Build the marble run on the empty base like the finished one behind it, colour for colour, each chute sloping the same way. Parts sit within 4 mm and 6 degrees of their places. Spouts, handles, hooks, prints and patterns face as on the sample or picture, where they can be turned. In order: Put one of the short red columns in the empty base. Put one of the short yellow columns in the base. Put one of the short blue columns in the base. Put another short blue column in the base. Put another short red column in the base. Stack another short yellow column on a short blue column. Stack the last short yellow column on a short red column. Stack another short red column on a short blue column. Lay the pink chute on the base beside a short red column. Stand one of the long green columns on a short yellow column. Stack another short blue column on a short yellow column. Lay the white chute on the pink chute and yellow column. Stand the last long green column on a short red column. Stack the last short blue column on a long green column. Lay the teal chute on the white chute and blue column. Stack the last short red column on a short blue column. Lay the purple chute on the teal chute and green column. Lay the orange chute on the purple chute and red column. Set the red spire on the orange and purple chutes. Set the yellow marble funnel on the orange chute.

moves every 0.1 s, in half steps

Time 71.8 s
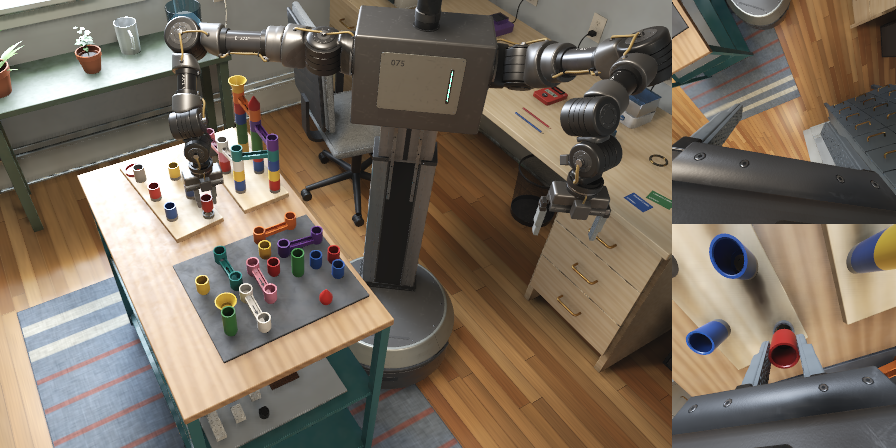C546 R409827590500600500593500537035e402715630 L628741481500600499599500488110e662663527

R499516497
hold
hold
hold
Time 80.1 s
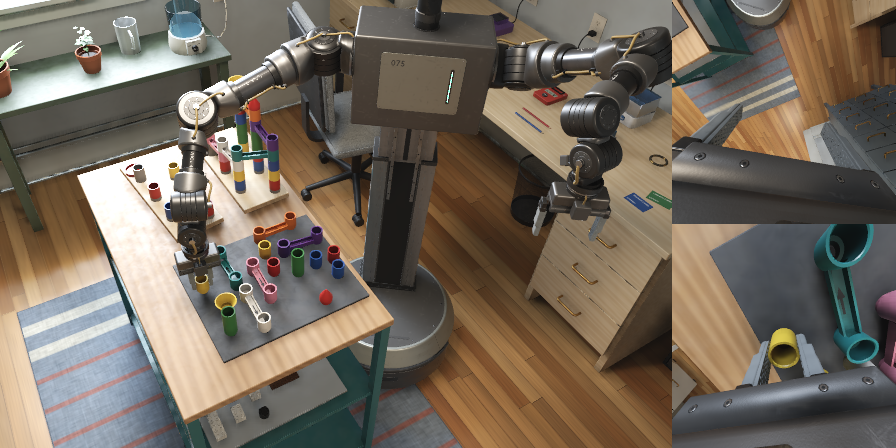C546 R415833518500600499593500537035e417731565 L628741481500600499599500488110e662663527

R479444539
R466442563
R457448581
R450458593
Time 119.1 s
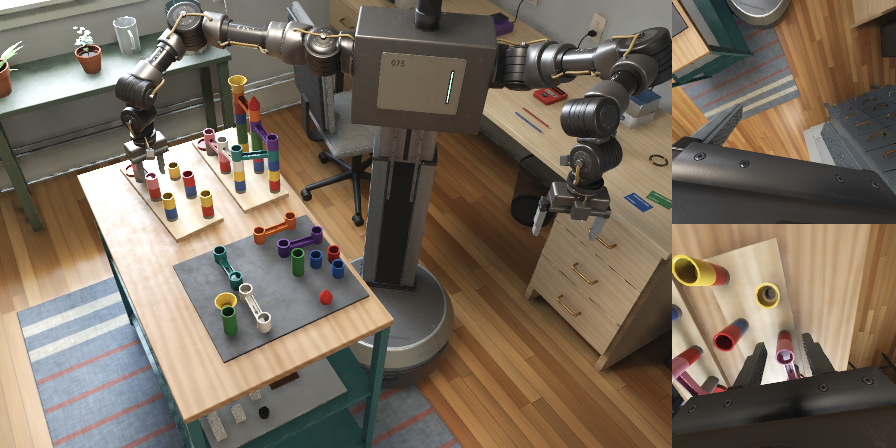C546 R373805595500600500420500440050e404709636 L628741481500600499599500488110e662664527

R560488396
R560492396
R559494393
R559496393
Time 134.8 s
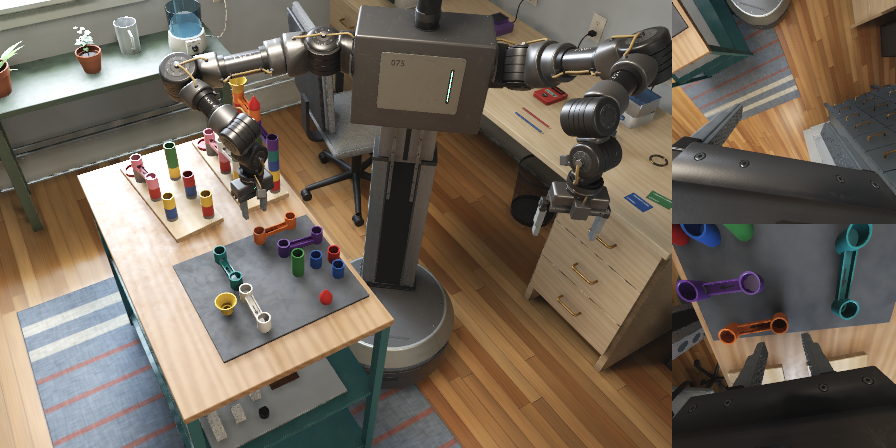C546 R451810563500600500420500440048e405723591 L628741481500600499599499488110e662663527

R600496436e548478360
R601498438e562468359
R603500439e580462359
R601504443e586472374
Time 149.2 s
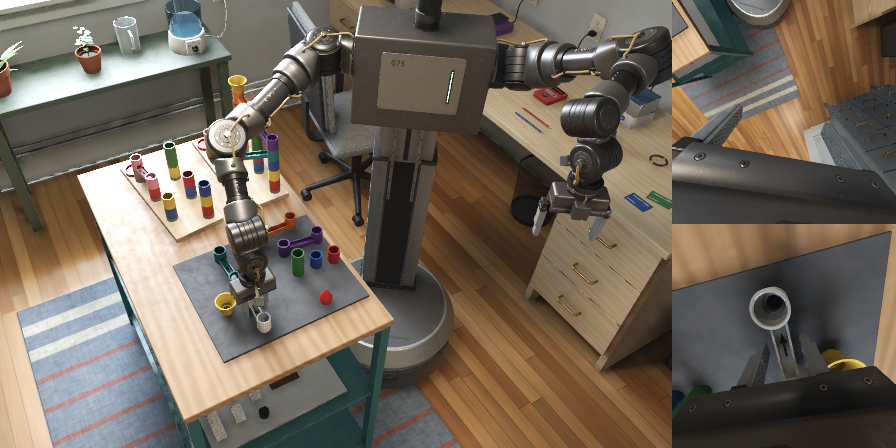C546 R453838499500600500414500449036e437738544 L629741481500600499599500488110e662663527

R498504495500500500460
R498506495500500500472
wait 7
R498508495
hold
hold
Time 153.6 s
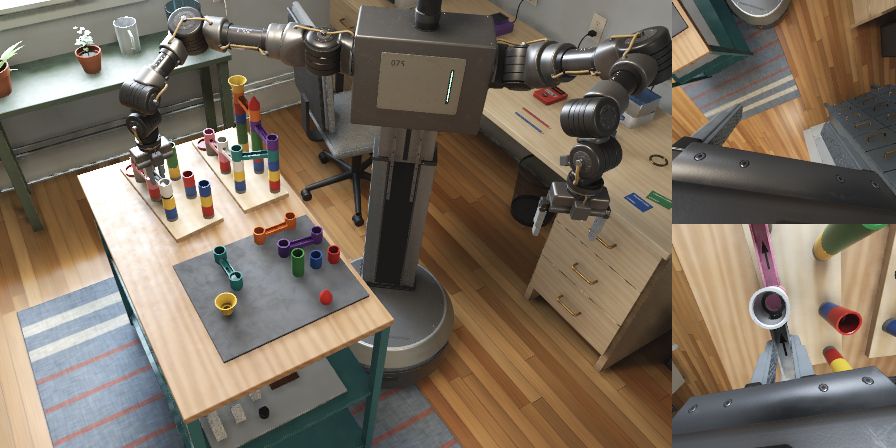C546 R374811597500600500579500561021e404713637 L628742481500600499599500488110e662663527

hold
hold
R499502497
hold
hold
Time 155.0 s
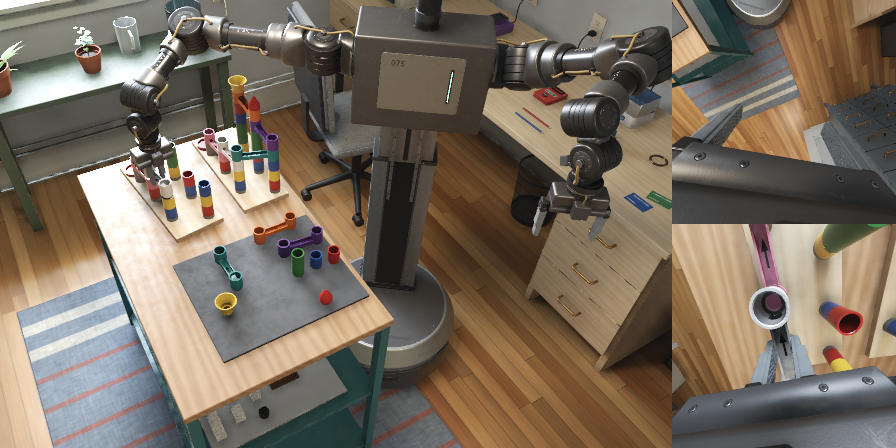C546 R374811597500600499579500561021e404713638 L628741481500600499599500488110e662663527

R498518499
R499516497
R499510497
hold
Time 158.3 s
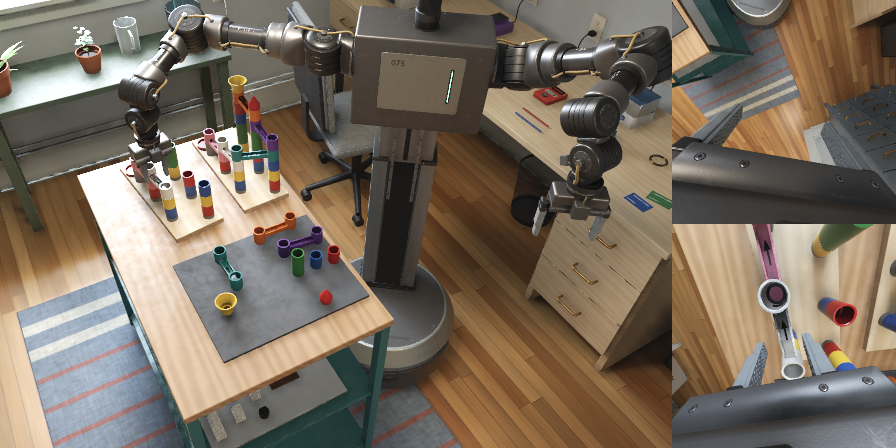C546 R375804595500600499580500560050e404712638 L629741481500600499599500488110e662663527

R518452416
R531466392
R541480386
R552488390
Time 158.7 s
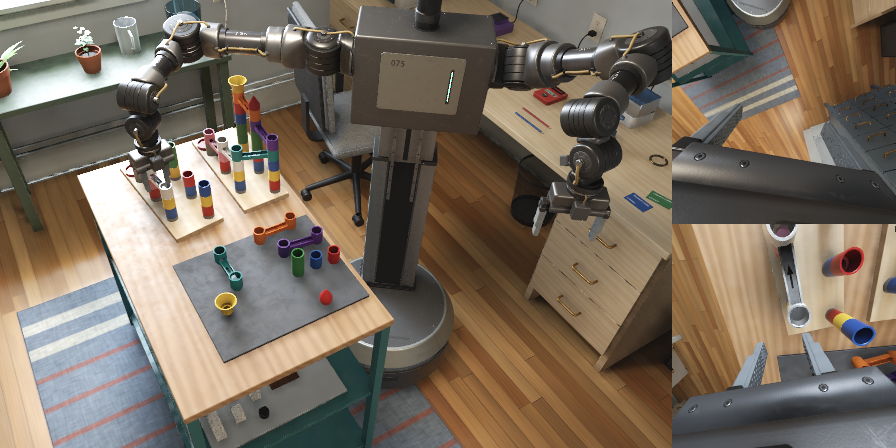C546 R381797575500600500580500560050e402713627 L628742481500600499599499488110e662663527

R563494395
R574500404
R582504410
R590508417
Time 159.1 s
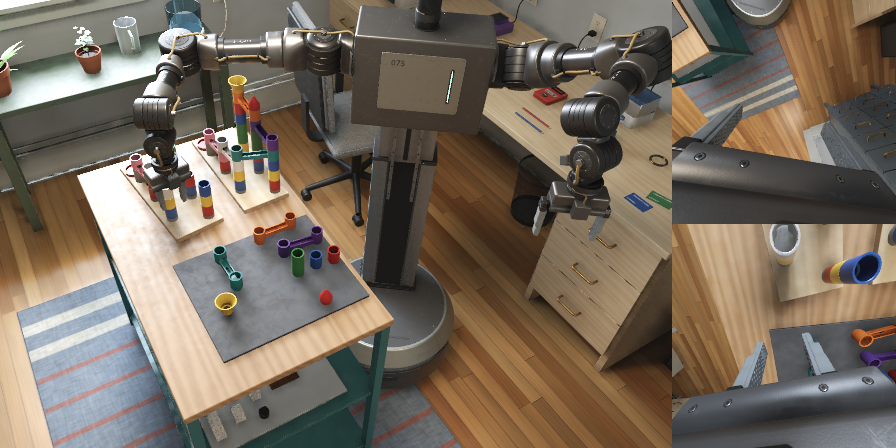C546 R397797556500600500580500560050e401715612 L629741481500600499599500488110e662663527

R596512427
R603514435
R608516442e505500462
R611516450e507490458
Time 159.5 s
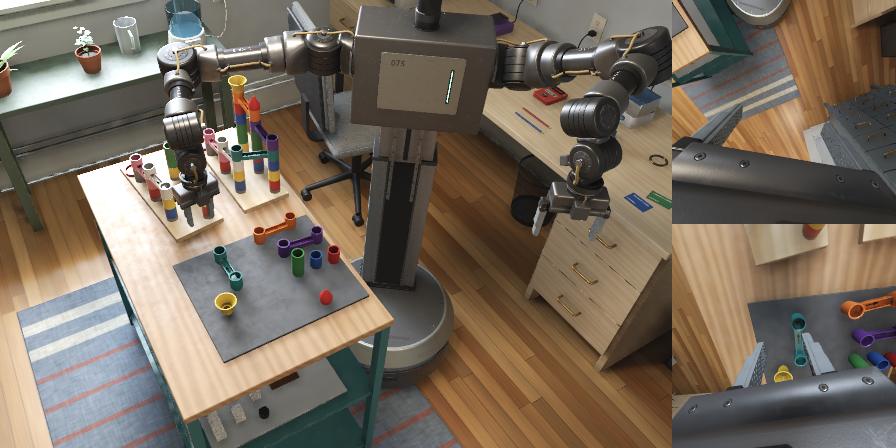C546 R418799544500600500580500560050e403718598 L628741481500600499599499488110e662663527

R614518457e509480450
R616520465e513478446
R616522469e518478437
R617522476e523484435
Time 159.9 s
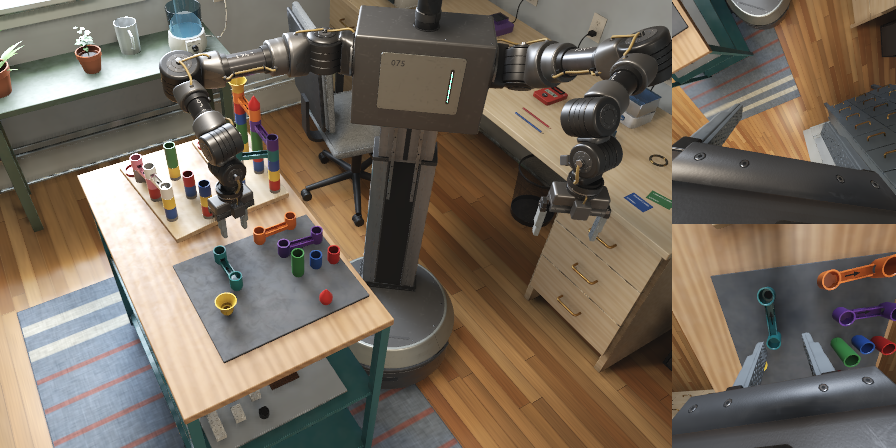C546 R441802538499600500580501560050e407714582 L629741481500600499599500488110e662663528

R620526480e531488426
R619528485e539492419
R619530486e545502420
R614534491e554514420
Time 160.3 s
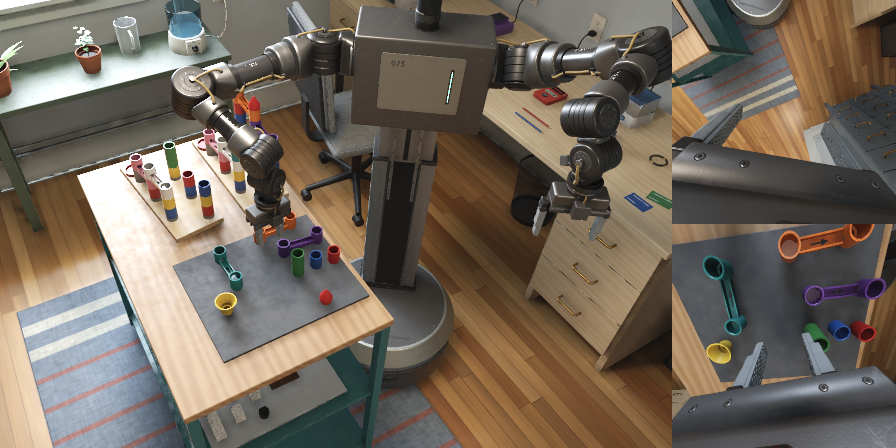C546 R465807535500600500580501560050e417714563 L629742481500600499599500488110e662663528

R606538493
R582542494
R556544496
R529538497
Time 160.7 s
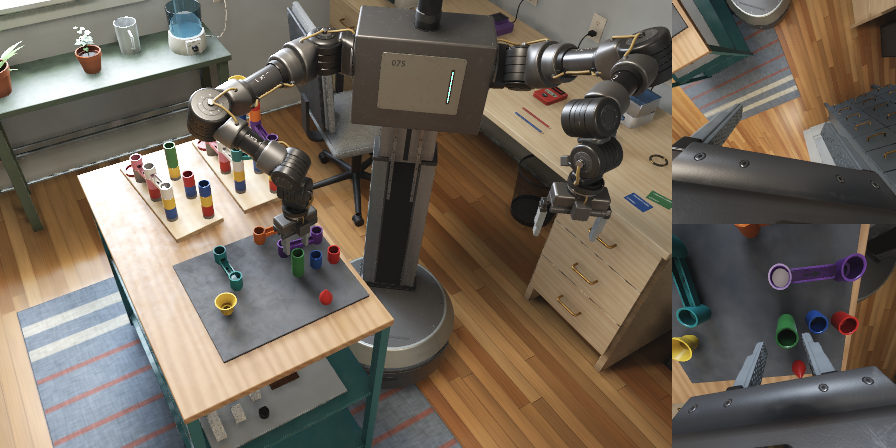C546 R480815535500600500580500560050e428720549 L629742481500600499599500488110e662663527

R510530498
hold
hold
R498504495
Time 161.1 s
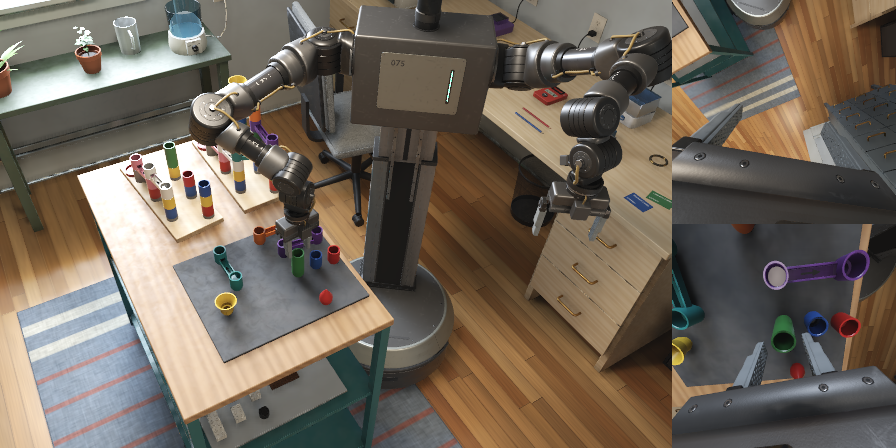C546 R481817535500600500580500560050e429723548 L628741481500600499599500488110e662663527

hold
hold
R499522497
R496538498
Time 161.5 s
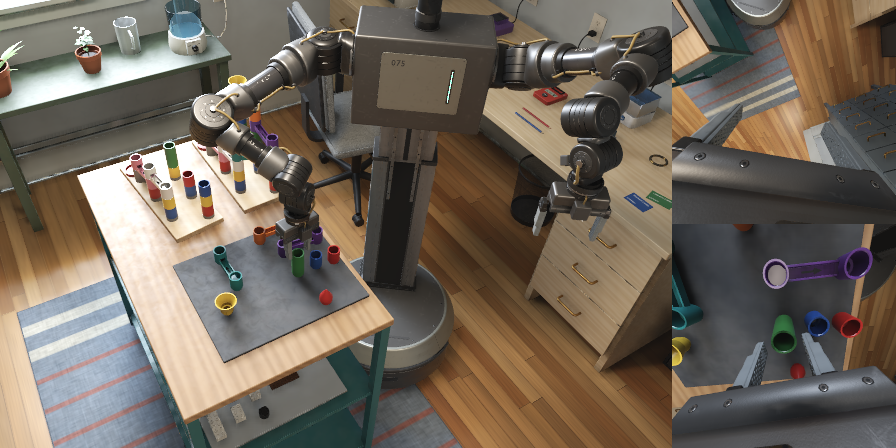C546 R481820535500600500580500560050e429724549 L629741481500600499599500488110e662663527

R496548498
R497542496
R499528497
hold
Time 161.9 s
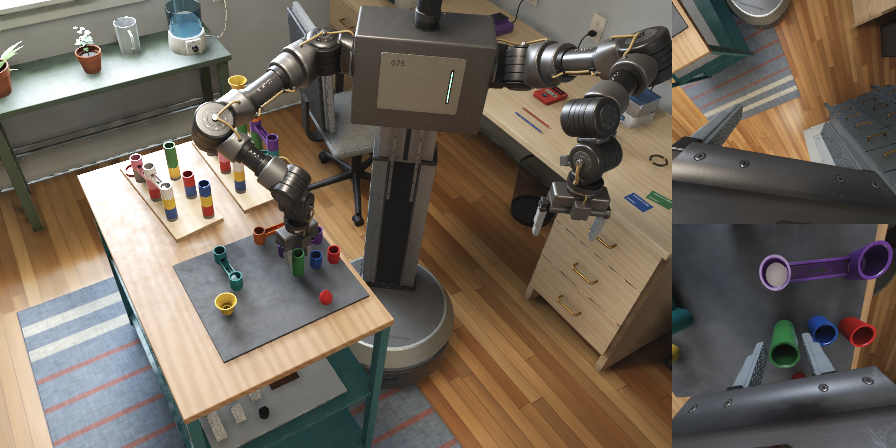C546 R480826535500600500580500560050e430729549 L628741481500600499599500488110e662663527

R499504497
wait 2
R499504497500500500460
R499504497500500500460
R499504497500500500460
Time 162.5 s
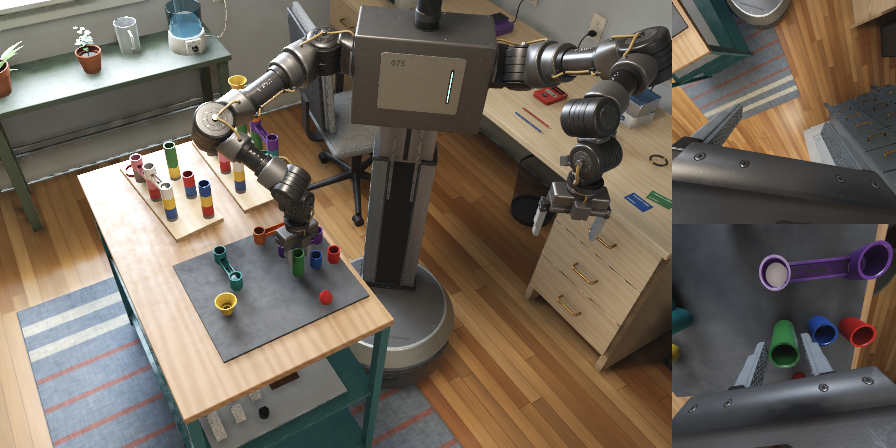C546 R480826535500600499580500560040e429729549 L629741481500600499599500488110e662663527

R499504497500500500460
hold
hold
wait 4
R499490497
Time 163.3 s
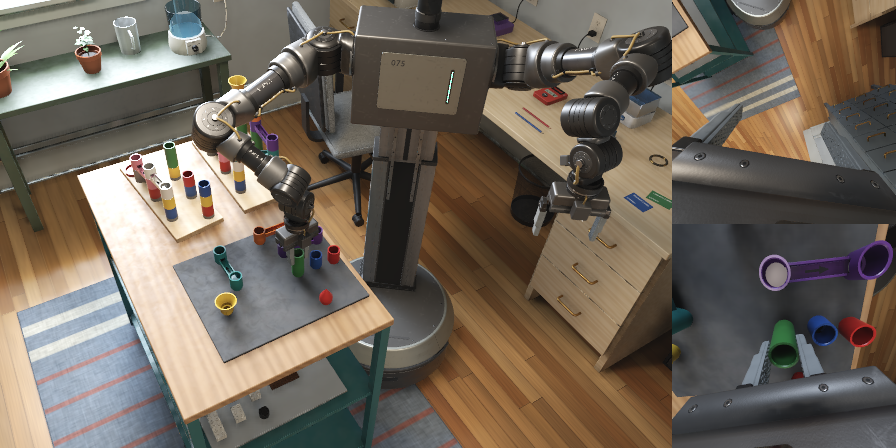C546 R480826535500600499580500560034e429729549 L629741481500600499599500488110e662663527

R499472497
R497448501e486454506
R491434509e480442512
R476428532
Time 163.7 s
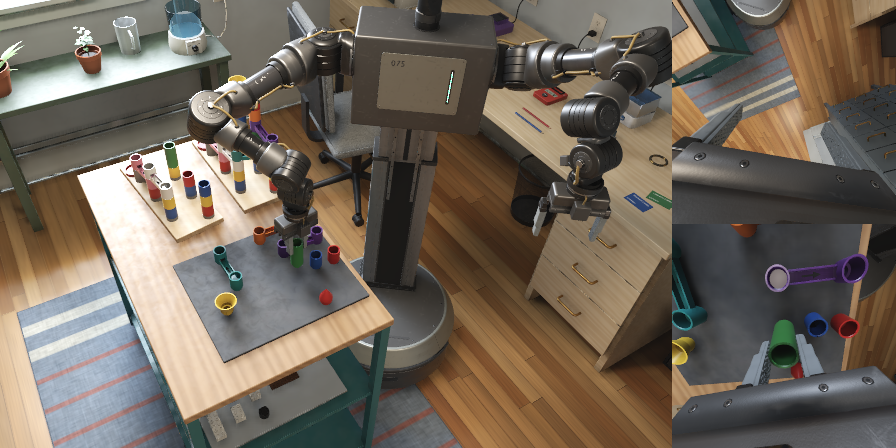C546 R479814537500600499580501560034e428722550 L629742481500600499599500488110e662663527

R460434558
R442448578e435448579
R432466588e432456593
R428490593e431474613
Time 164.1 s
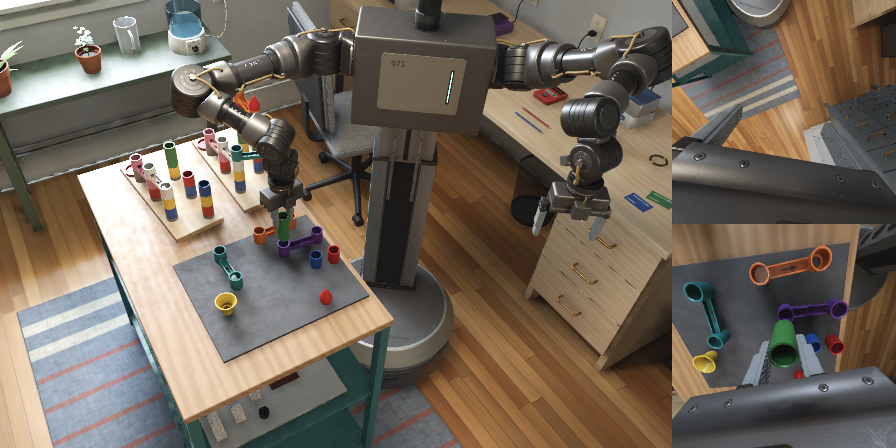C546 R468804553500600499580501560034e416713563 L628741481500600499599500488110e662663528

R424510591
R421526587
R418530585
R414526583
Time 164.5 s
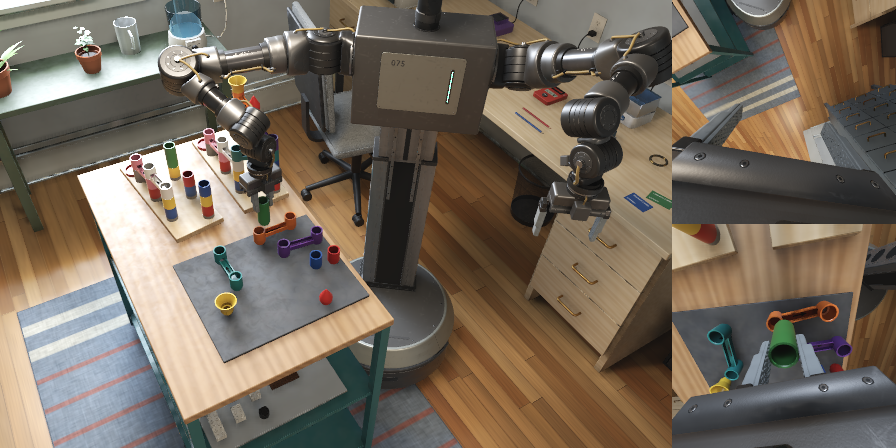C546 R452808570501600499580500560034e405715589 L629742481500600499599500488110e662663527

R409514581
R409490576
R413468574
R419448563e524494688
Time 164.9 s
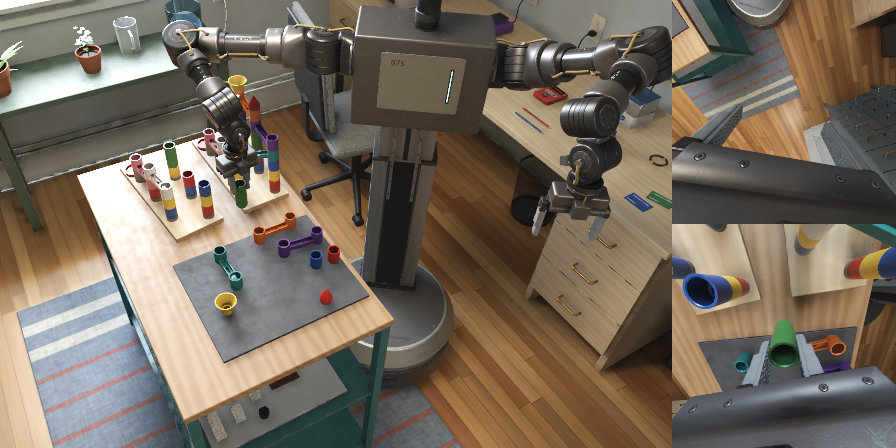C546 R435805586501600499580500561034e402716625 L628741481500600499599500488110e662663527

R421434558e534476661 Le523488521
R422424551e539456639 Le523490521
R423420550e546438622
R420418548502500501500e549424608
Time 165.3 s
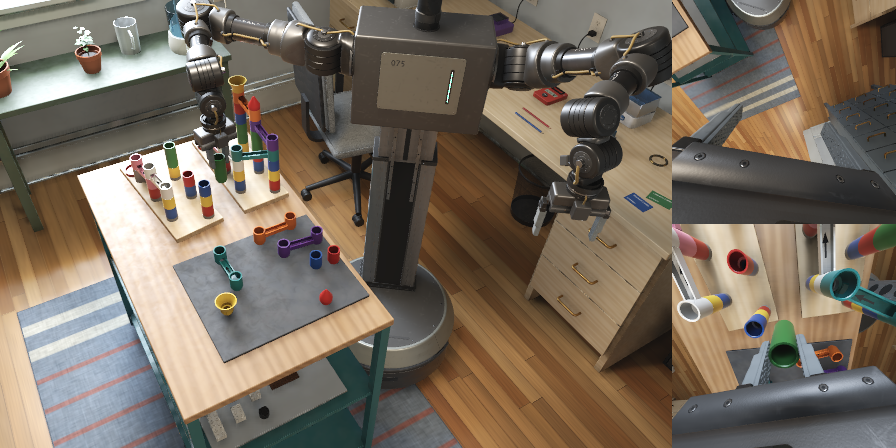C546 R420789597501600499580500560034e407709648 L628741481500600499599500488110e662663527

R418422547e551412591
R415436545e552408580
R414456542e550406559
R418488538e542420541
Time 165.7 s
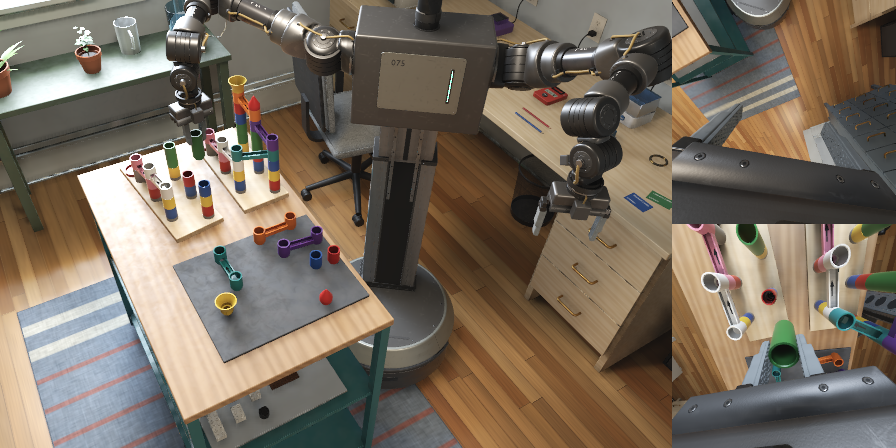C546 R403778607501600500580499560034e414693658 L629741481500600499599500488110e662663527

R428520532e529452527
R445556523
R460584515
R478586507
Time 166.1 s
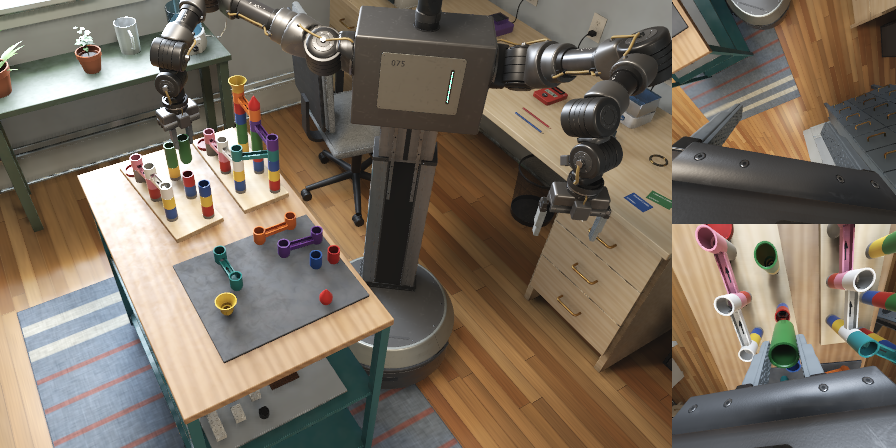C546 R393789612501600500580499561034e414691657 L629741481500600499599500488110e662663528

R490574502
R499550497
R502530496
R502514496
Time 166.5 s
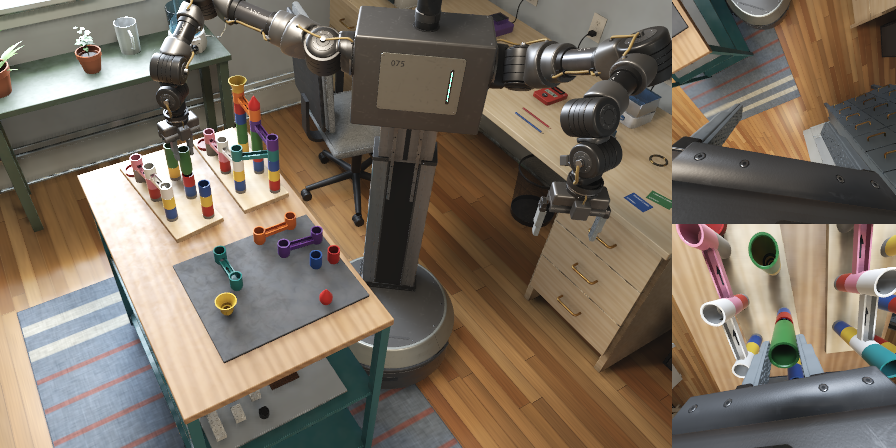C546 R393798612500600500580500561034e412695655 L629741481500600499599500488110e662663528

hold
hold
hold
R498506499
R498510499
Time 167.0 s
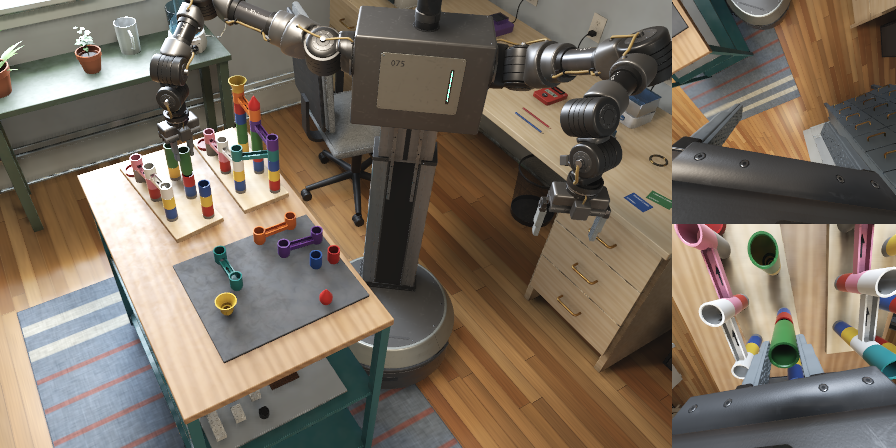C546 R393799612500600500580500560034e412695655 L628741481500600499599500488110e662663528

R499512497
R499514497
R501520498
R500524500
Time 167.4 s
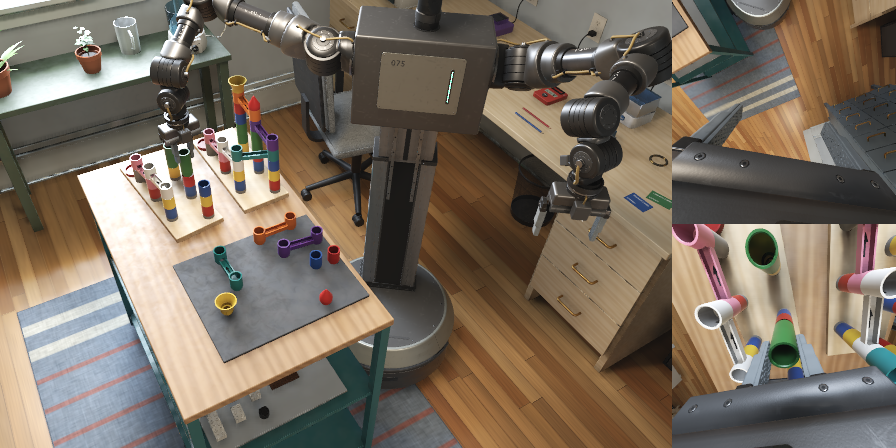C546 R393801612500600500580500560034e411696654 L629741481500600499599500488110e662663528

R499526497
R499528497
hold
hold
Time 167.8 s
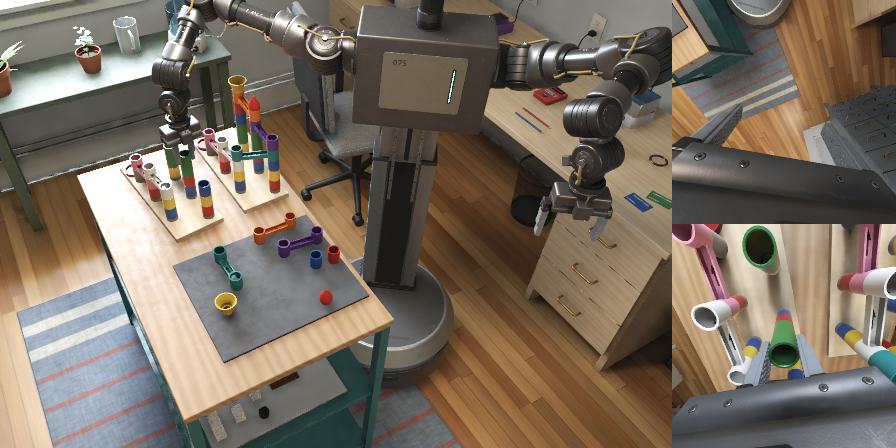C546 R393802612499600499580501560034e411697653 L630742481500600499599500488110e662663527

R496516498
R496508498
hold
hold
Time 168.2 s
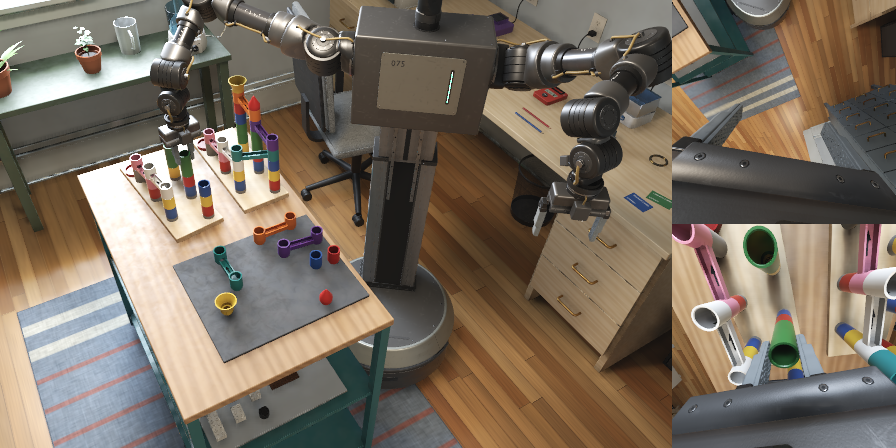C546 R393802612501600499580500560034e411697654 L628742481500600499599500488110e662663527

hold
R499506497
hold
hold
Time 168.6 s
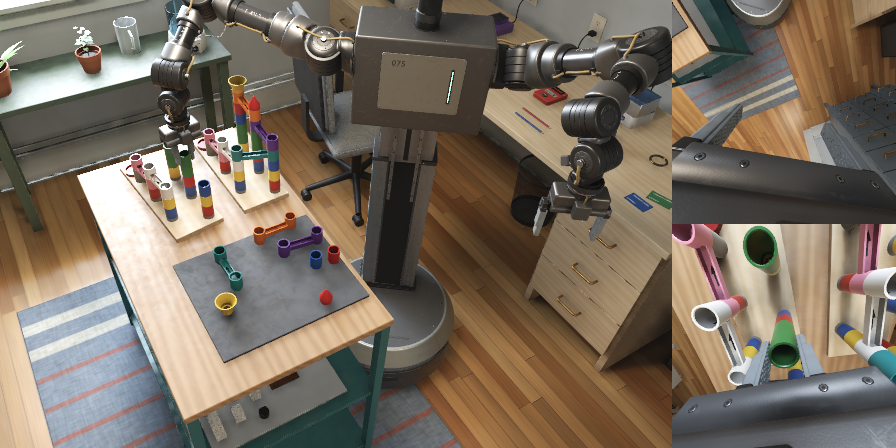C546 R393802612500600500580500560034e411697653 L629741481500600499599500488110e662663528

R499506497500500500514
hold
hold
hold
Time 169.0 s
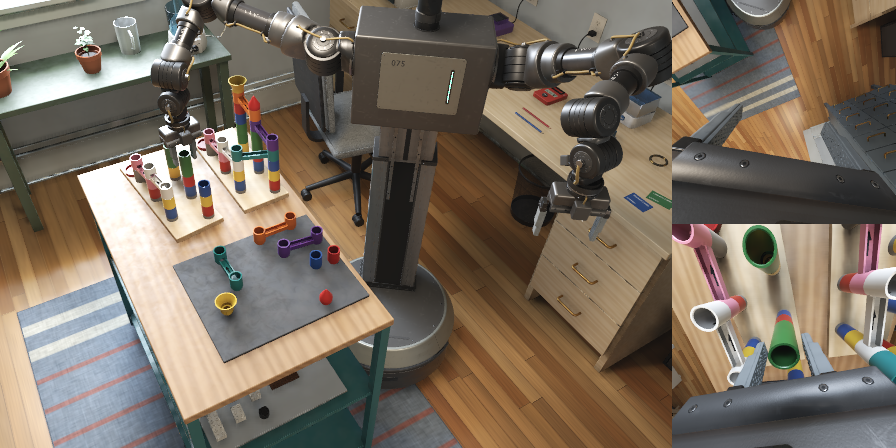C546 R393803612500600500580500560048e411697653 L629741481500600499599500488110e662663528

hold
hold
hold
R499490497
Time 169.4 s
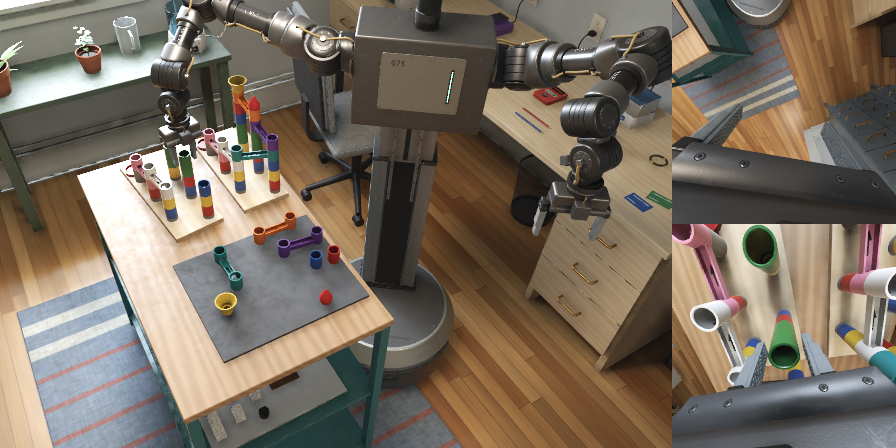C546 R393802612500600500580500560048e411697653 L629741481500600499599500488110e662663528

R499474497
R503454495e525474538
R509444487500498500500e525474538
R523452469500494500500e517478523
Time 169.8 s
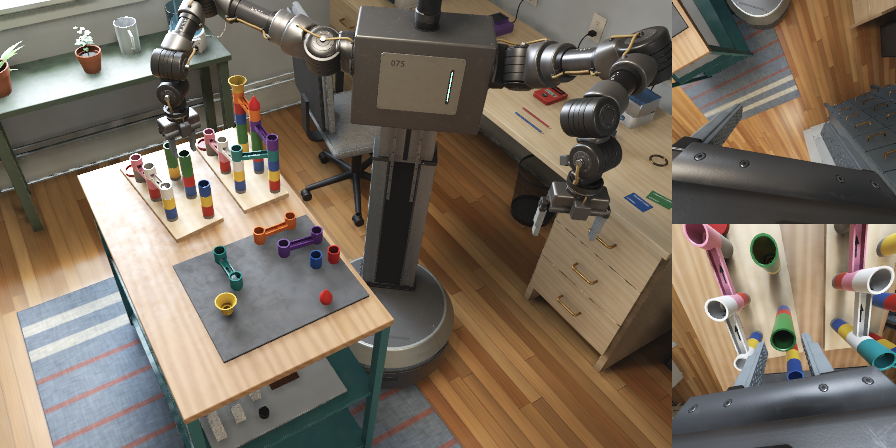C546 R394793611500600499579500561048e412694656 L628741481500600499599500488110e662663528

R541474449502492501500e504490505
R558502429502490501500e491508486
R567524418500488500500
R572540416501486498500
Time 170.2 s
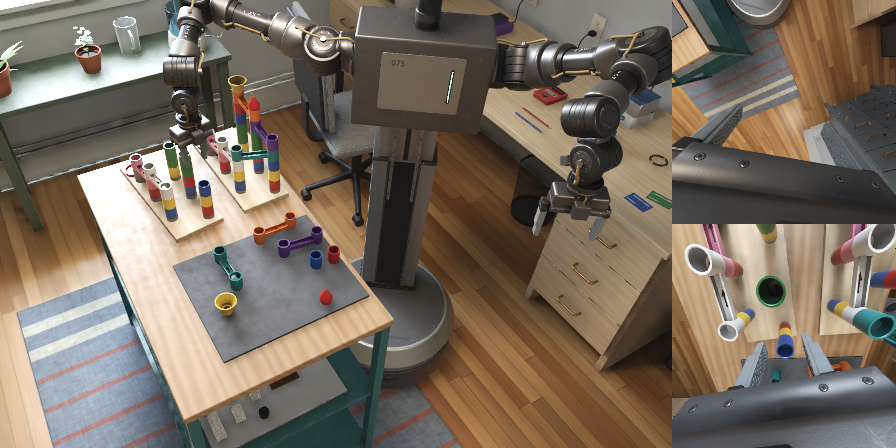C546 R406794598500600500575501567048e409697649 L629741481500600499599500488110e662663528

R577548421501486498500
R579552424500486500500
R581552425500488500500
R584546427500488500500
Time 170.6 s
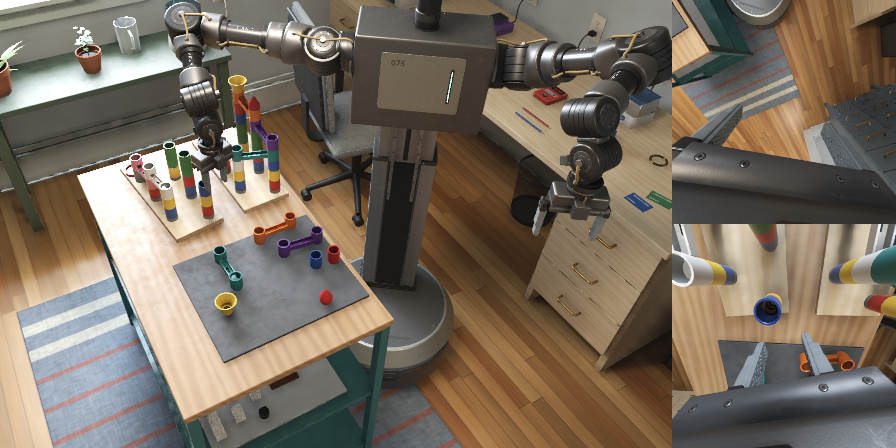C546 R422803583500600500568500573048e403707632 L629741481500600499599500488110e662663528

R586540428500488500500
R591532428500486500500
R593524428500486500500
R596516431500486500500
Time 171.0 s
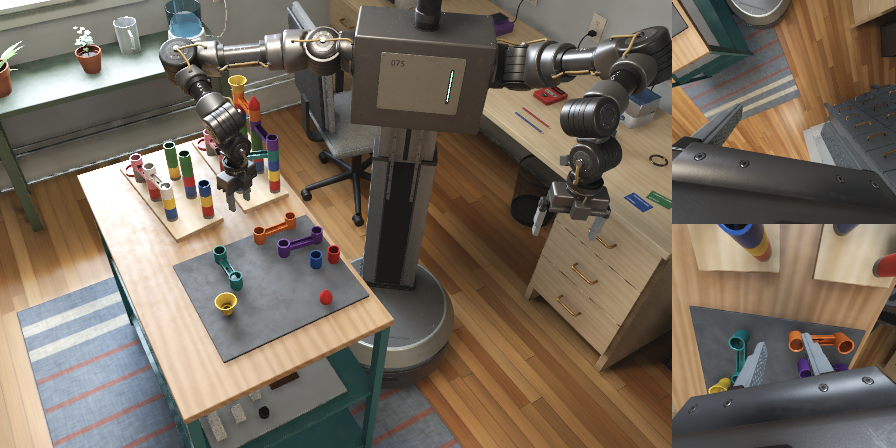C546 R440808569500600500561500579048e401721610 L628741481500600499599499488110e662663528

R598512435501486498500e517536391
R602510437501486498500e527520378
R601510438500488500500e536502369
R604516442500488500500e549500365
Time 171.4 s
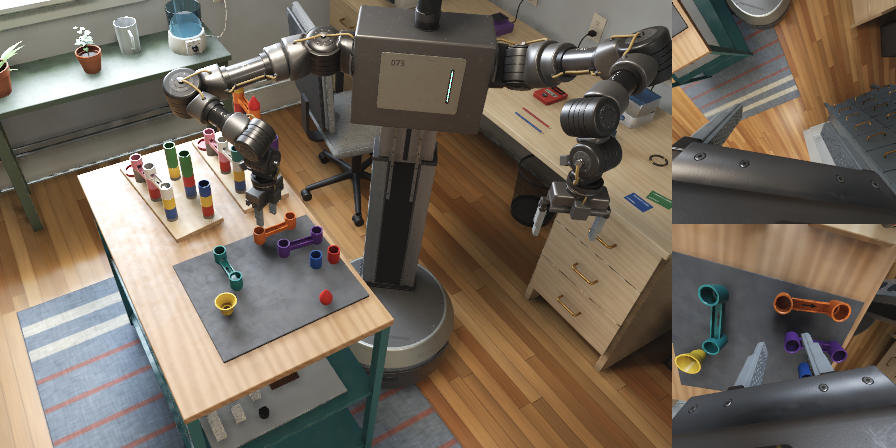C546 R460810557500600500554500584048e408728583 L628741481500600499599499488110e662663527

R603520444500488500500e561490365
R603528448500486500500e574486367
R601536452500488500500e584482373
R597546454500488500500e592488384
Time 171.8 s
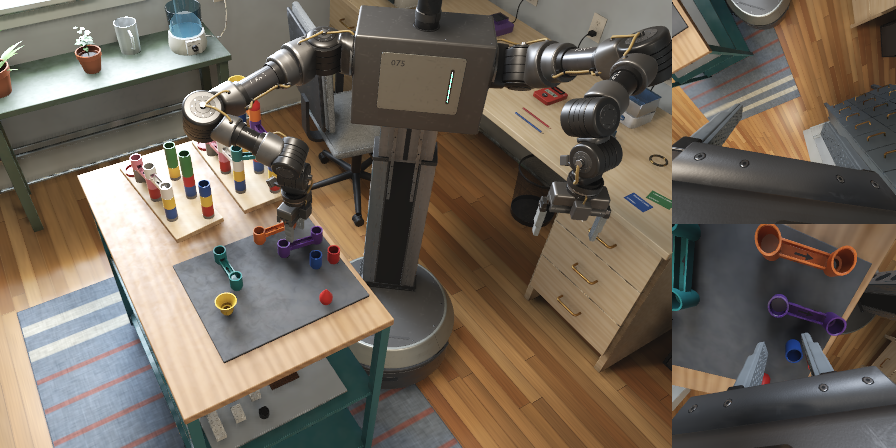C546 R481816548500600500546500589048e423726556 L629741481500600499599499488110e662663527

R587554460501490498500e589506410
R563554471500492500500e564526444
R540550481e540534472
R519540490
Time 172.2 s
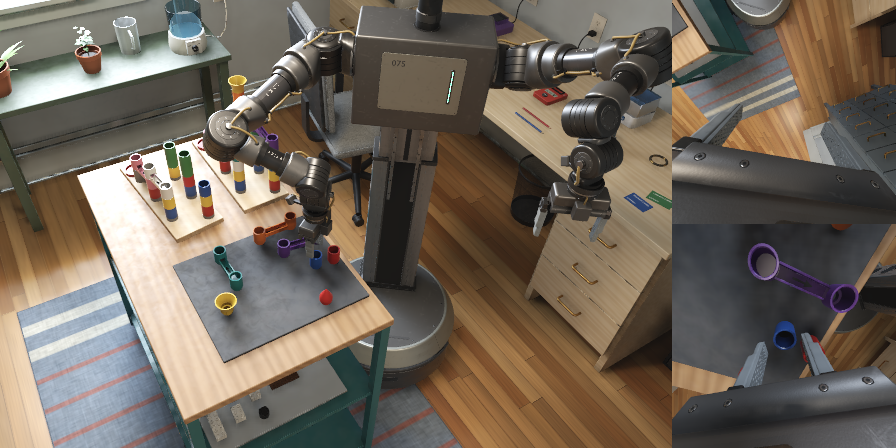C546 R493825543499600500542500591048e437730542 L629742481500600499599500488110e662663527

R506530494
R499518497
hold
hold
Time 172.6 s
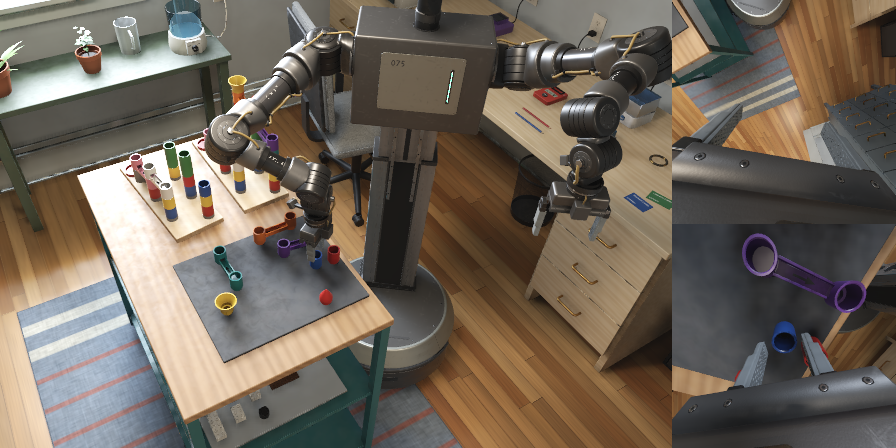C546 R493828543500600500542500591048e438733542 L628741481500600499599500488110e662663528

hold
hold
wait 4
R498522499501498498500
R498540499
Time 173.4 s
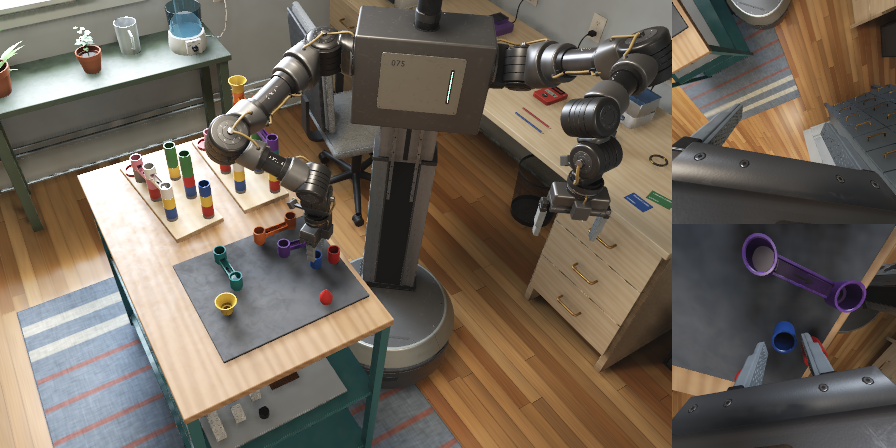C546 R493828543500600500542500591048e438734543 L629741481500600499599500488110e662663528

R498548499
R498542495
R499528497
R499514497
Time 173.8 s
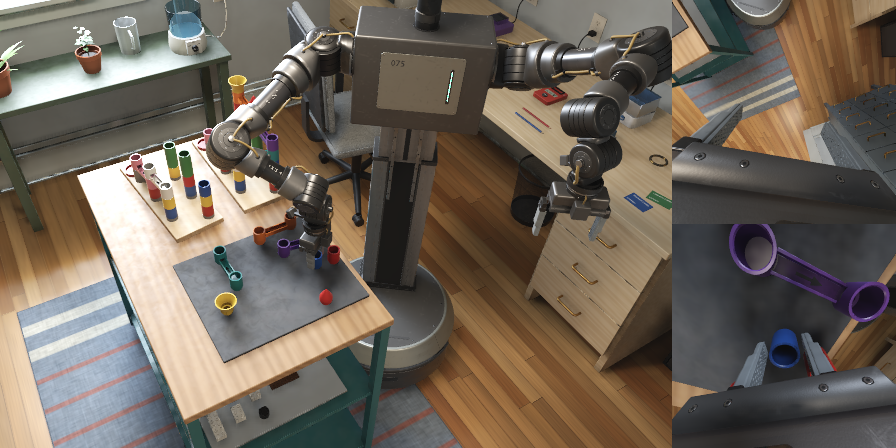C546 R493836543501600500542500591048e438739544 L628741481500600499599500488110e662663528

hold
hold
hold
R499504497500500500460
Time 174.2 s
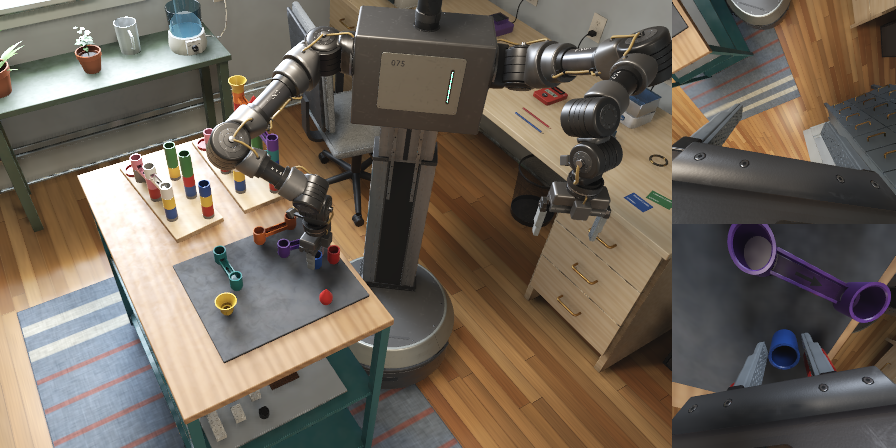C546 R493836543501600500541500591048e438739544 L629741481500600499599500488110e662663528

R499504497500500500460
R499504497502500501460
R499504497502500501490
R499504497500500500490
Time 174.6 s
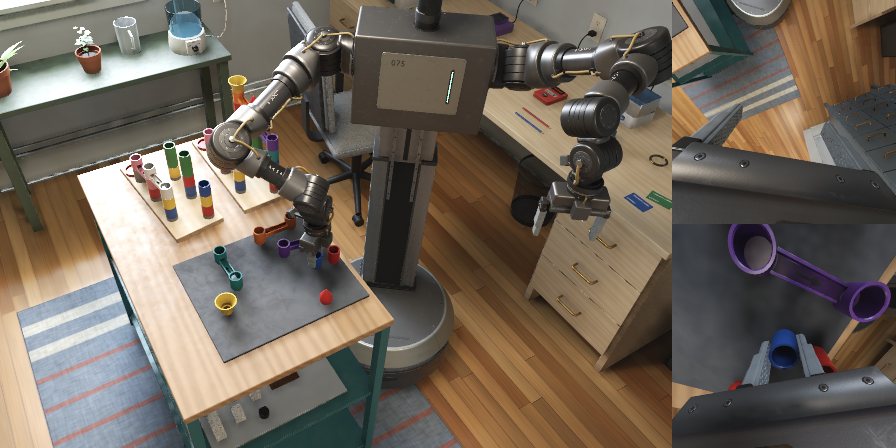C546 R493836543500600500542500591035e439739544 L629741481500600499599500488110e662663527

R499504497500500500490
hold
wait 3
R499490497
R496472500
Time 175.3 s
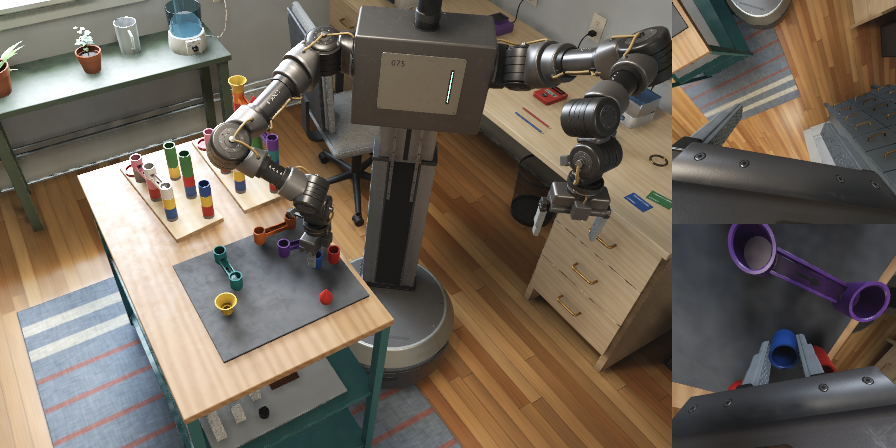C546 R493835543500600500542500591034e438739544 L629742481500600499599500488110e662663528

R477448508
R457434520e455436521
R433428532e432432547
R418434542e418440572
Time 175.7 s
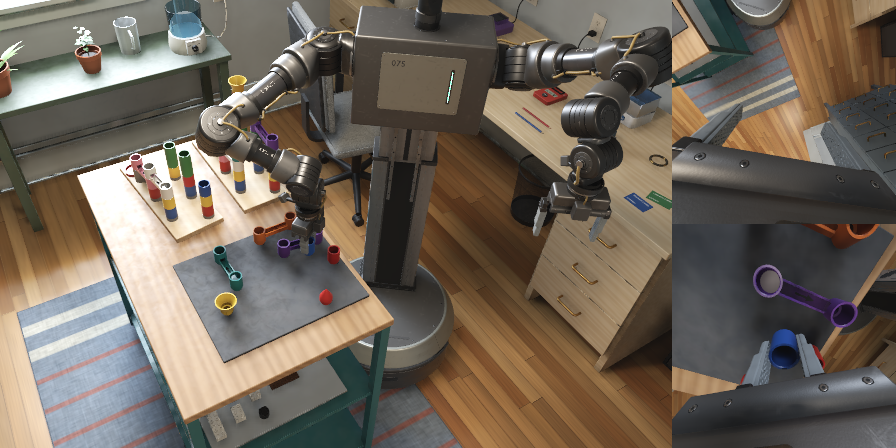C546 R486822547500600500542500591034e430728548 L629742481500600499599500488110e662663527

R407446550e410448595
R401454554
R399462557
R398470559
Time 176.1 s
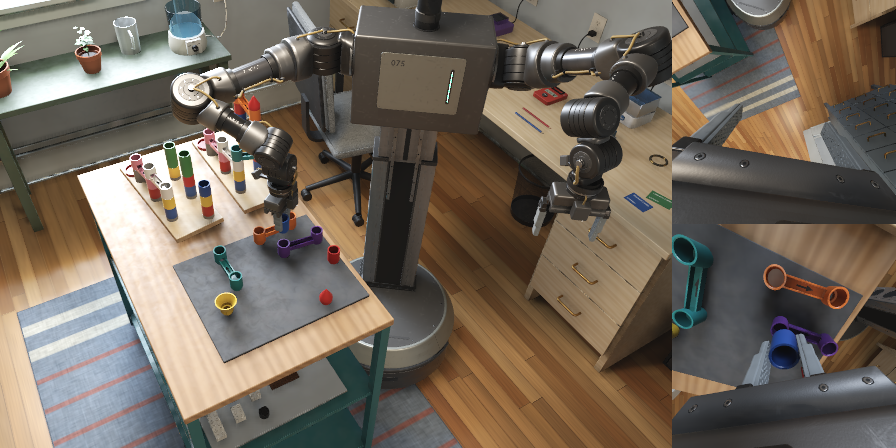C546 R467812557501600500542500591034e413719569 L628742481500600499599500488110e662663527

R400474560
R399478562
R400478564
R400476564
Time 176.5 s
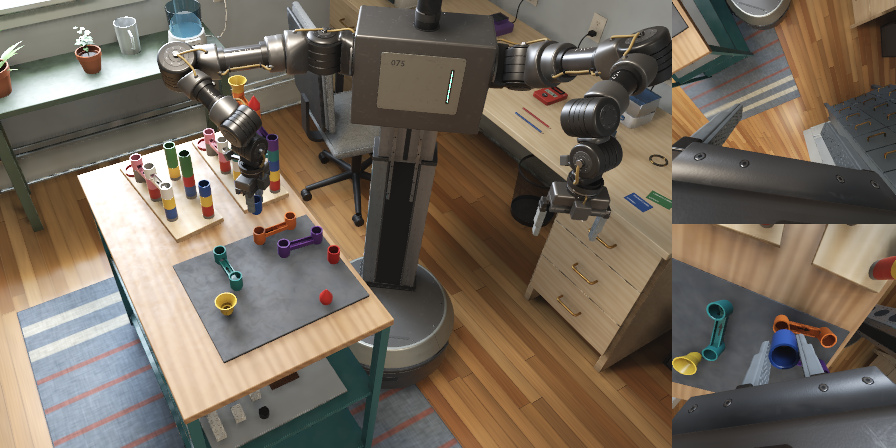C546 R447806570501600500541500591034e402716600 L628741481500600499599500488110e662663527

R401470565
R405468567
R409464569
R411460568e534484661 Le523488521
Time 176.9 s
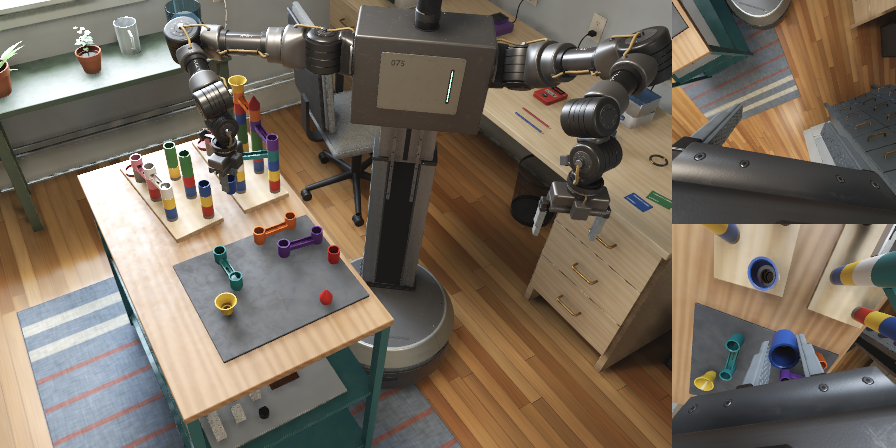C546 R428799584501600500541500591034e402715632 L628741481500600499599500488110e662663527

R413454569e541462644
R412452571e545442628
R413450569e549428617
R415450570e553414601
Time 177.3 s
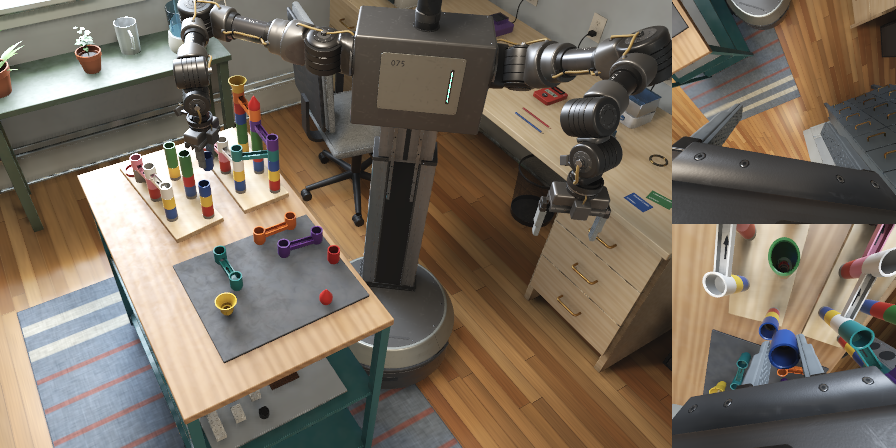C546 R411790598501600500542499591034e409706652 L628741481500600499599500488110e662663528

R418454572e555408584
R416458575e558398570
R417468578e554412556
R415478582
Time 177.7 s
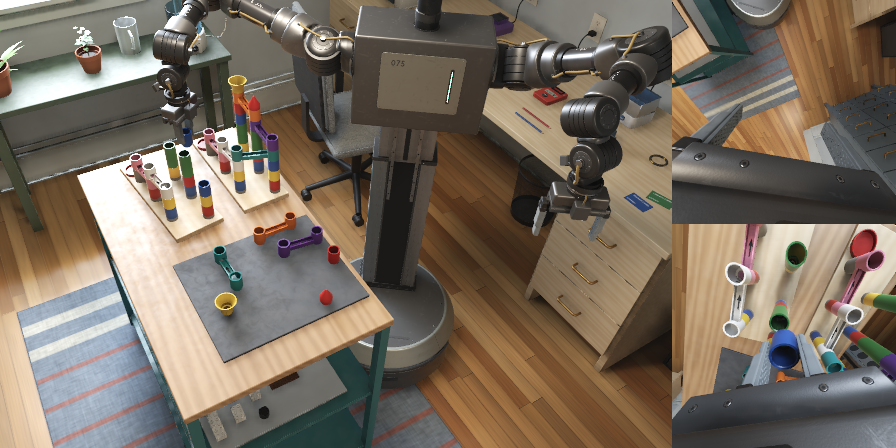C546 R394781614501600500542499591034e416689661 L629742481500600499599500488110e662663528

R419500584
R423524581
R438552569
R455572551
